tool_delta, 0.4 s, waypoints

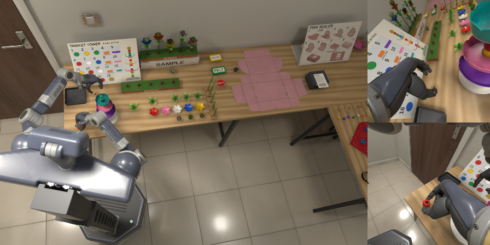R -484 1555 638, -33 91 -27, -64 0 77, 9, tips 16 27 125, 15 60 126, 6 44 68, -10 41 60, -21 40 54. L -422 1555 895, 10 99 -14, -79 -1 -62, 48, tips 15 -15 125, 23 -79 126, 6 -78 125, -10 -40 66, -21 -39 59. Base. Camera 1685, 8 91 40, 100 -8 0

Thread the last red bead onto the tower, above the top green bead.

R509466404501500500491t500509498i502491498m500501498r500501498l500501499 L471501541501486497501t500501500i500500500m500500500r500500500l500500500
